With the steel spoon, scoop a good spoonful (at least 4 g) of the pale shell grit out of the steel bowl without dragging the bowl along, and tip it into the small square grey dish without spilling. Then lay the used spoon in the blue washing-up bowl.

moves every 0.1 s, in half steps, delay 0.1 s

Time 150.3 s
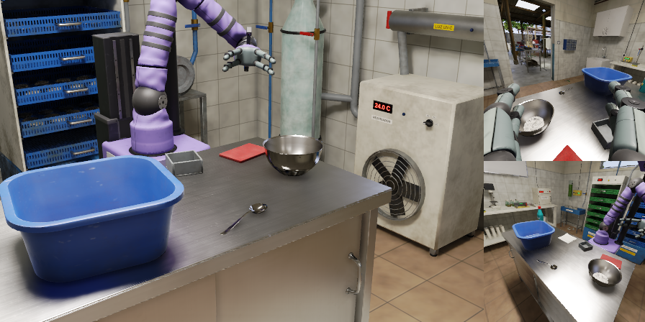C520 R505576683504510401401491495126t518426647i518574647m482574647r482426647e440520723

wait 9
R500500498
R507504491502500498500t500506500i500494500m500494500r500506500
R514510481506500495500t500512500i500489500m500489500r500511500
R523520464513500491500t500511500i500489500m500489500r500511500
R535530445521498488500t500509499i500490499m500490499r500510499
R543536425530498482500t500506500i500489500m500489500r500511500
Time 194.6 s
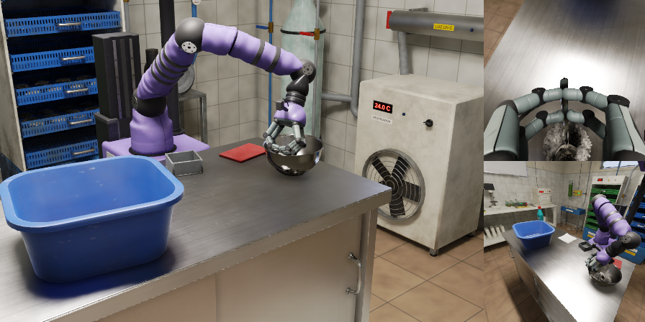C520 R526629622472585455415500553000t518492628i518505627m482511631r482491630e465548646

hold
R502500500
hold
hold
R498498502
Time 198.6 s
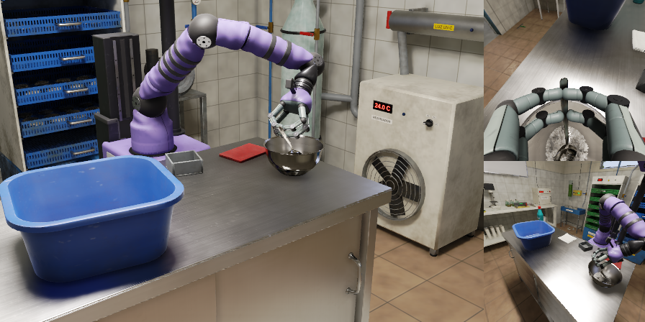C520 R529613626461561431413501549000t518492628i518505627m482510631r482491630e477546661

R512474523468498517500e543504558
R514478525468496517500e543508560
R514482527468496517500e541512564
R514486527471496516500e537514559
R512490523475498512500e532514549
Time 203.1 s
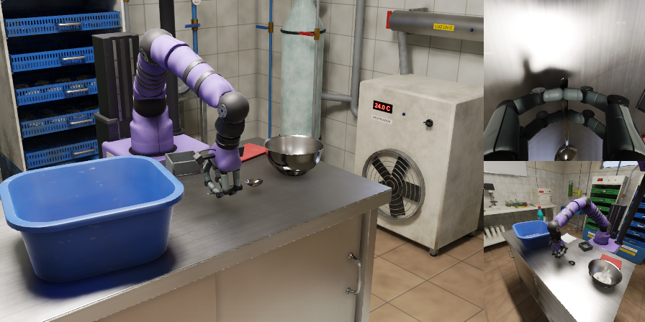C520 R484643584484596525444471578000t518492628i518505628m482510631r482491630e442557627

R494524499508502499500
R496516502506502499500
R496510502504502498500
R498506500
R502504500502500500500
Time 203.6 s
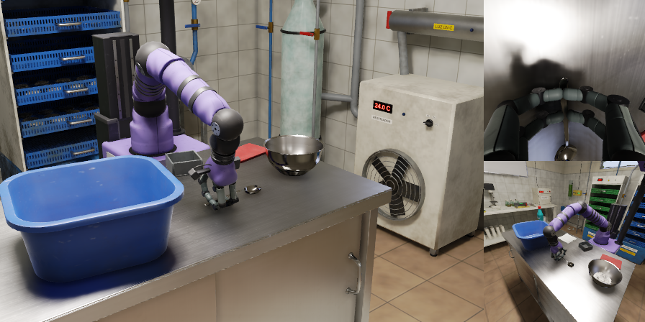C520 R482649584486594531446466577000t518492628i518505628m482510631r482491630e440562624

R504502500
R504502502
R504502502
Rm500493495
Rt500497501i500502500m500496497r500502498e494506496
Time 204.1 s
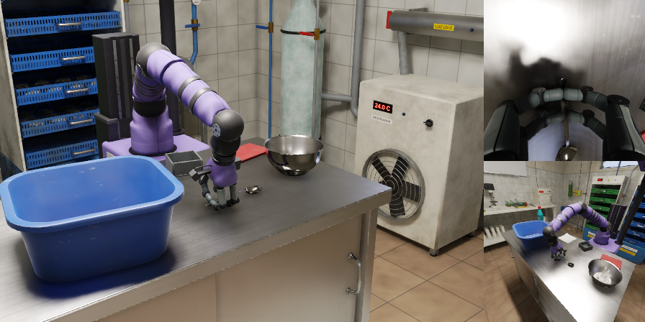C520 R483649584486594532446466577000t518492628i518505628m482511631r482491630e441562624

Rt500492503i500509502m500503499r500495500
Rt500489503i500513503m500508500r500490501
Rt500489503m500509500r500490501
R498504500t500490502
Rt500492503r500498500
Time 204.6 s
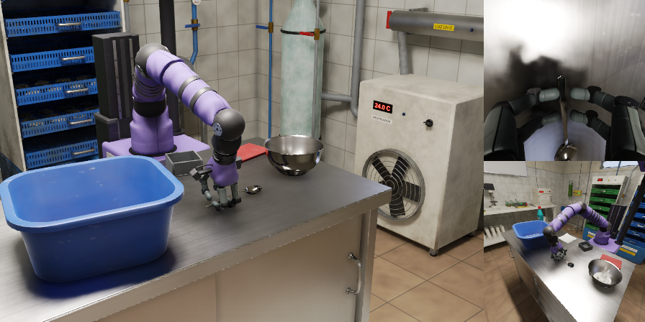C520 R483648584486594531446466577018t518484629i518518631m482518630r482481630e440562624

R496504500t500492503m500501500
hold
R498508498t500493503
hold
R498508500e493510491
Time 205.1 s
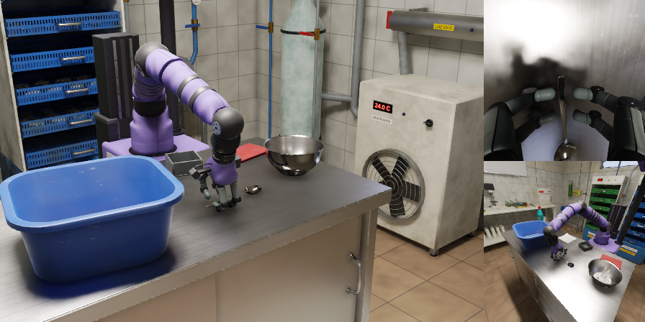C520 R483648584486594531446467577022t518481630i518518631m482519630r482481630e440562624

R498508500502500500500e489510491
R498508502496500496500e480496498
R494506501489502489500e461482505
R492506499485502485500t500497502
R496506498483502483500e451472512
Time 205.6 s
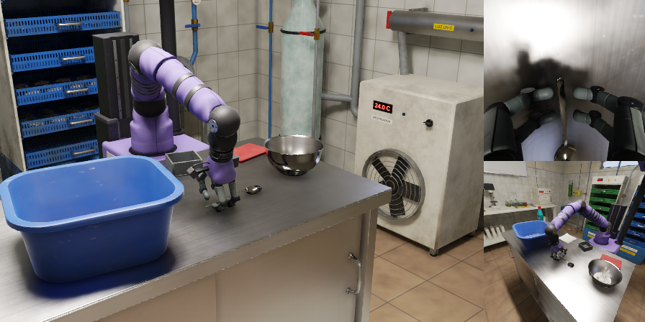C520 R482648583492597524445476580025t518478631i518519631m482519630r482481630e432558625

R496504500481502482500t500499502e445474511
R496504500481502482500t500499502e443478513
R496504500483502485500t500500501
R498506500489502489500
R498508498t500501501
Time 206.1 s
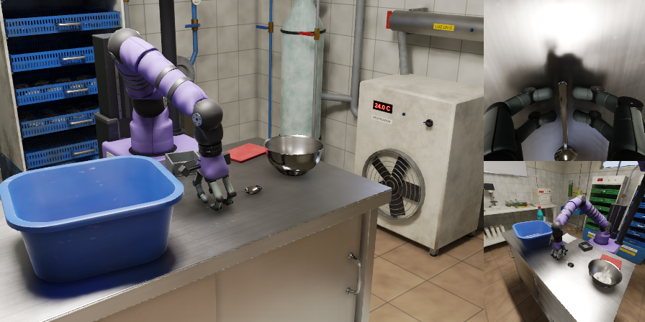C520 R482649583507599507444498583024t518479632i518519631m482519630r482481630e420552629

R496510498
hold
Rt500500501
Ri500501500
hold
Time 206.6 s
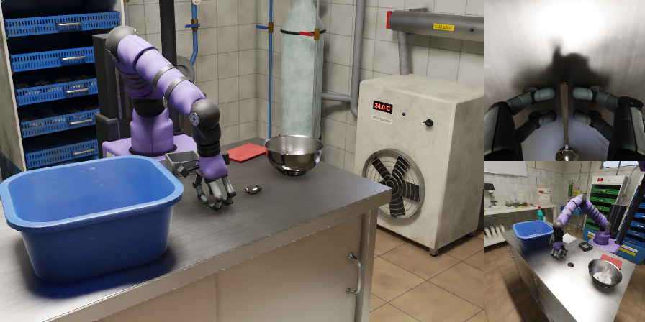C520 R482650582508599506444500583022t518481630i518518630m482519630r482481630e420552629

Rt500502501i500498500m500498500r500503500
Rt500504501i500496501m500495500r500505500
R498504502i500496501
R498502498t500503501i500496501m500495500r500505500
Rt500502501i500496501m500495500r500505500
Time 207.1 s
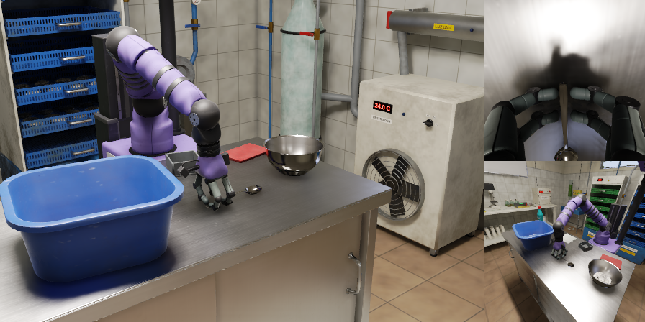C520 R482650583508599506444500583013t518486630i518514630m482514630r482486630e420552629

Rt500502500i500496500m500495500r500505500
Rt500503500i500496500m500495500r500505500
Ri500496500m500498500r500502500
R498504500t500501501i500501501m500501500r500500499
Rt500500499i500497499m500496498r500504498
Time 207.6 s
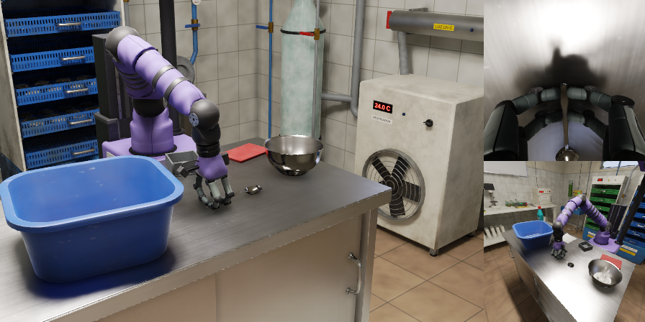C520 R482650582508599506444499583007t518489630i518511630m482511631r482490631e420552628

Rt500502498i500494497m500493496r500507496
R500504500
R500504500500500500500t500502499i500495498m500495498r500506498
R502504502
hold
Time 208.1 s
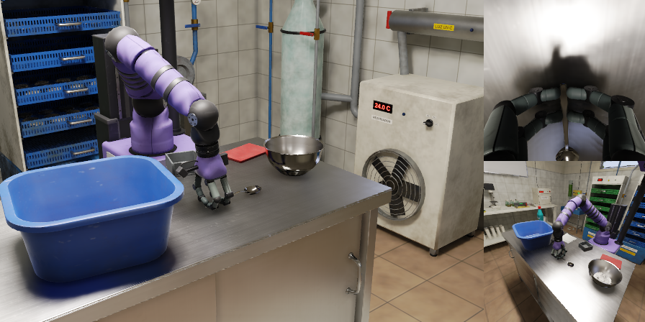C520 R481650582509599506445500583007t518488630i518511630m482511630r482490630e420552629

hold
R502500500r500505498
R502496500
R502488502
R501478506498500502500i500495497r500506497
R501470508496500504500t500503498m500494496
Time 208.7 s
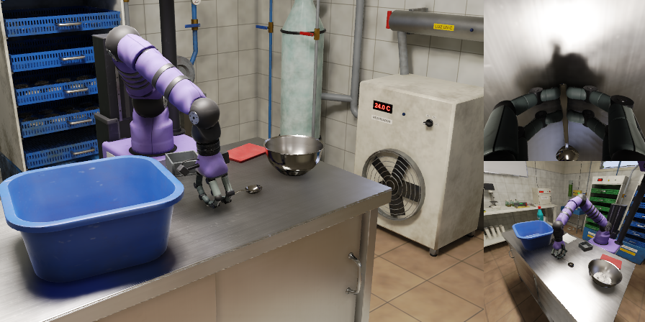C520 R482647583508600506444500583007t518488630i518510630m482510631r482490631e420550630

R505462512494502505500t500504498i500493496m500493496r500507496
R508454521489502507500m500492495r500508495
R513446531484502505500t500505497i500492495m500491495r500509495
R517434540478504500500
R520424548476504498500t500506497i500490494m500490494r500511494
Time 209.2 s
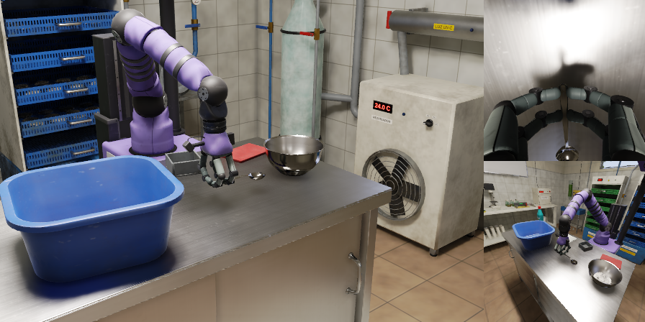C520 R485634589504600492446509584007t518488630i518510630m482510631r482490631e423537642

R523422556476504494500t500506496m500489493
R525422564478504494500t500507496i500489493m500488493r500512493
R525424564484504501500i500488492m500487492r500513492
R529430559491506509500
R530436553496508524500
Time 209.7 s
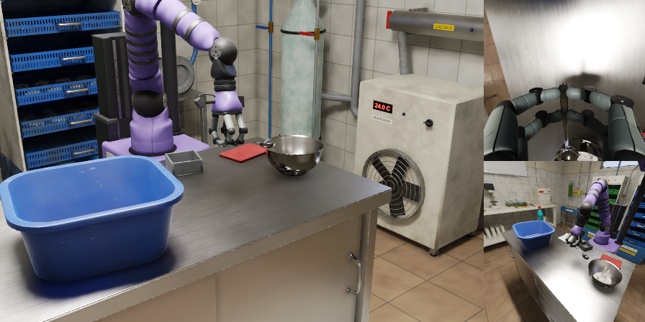C520 R492613605503597474450524583007t518488630i518510630m482510631r482490631e427523667

R530442547499508534500
R531450541497508540500
R529460537496508544500
R531470535494508546500
R531480533492508543500
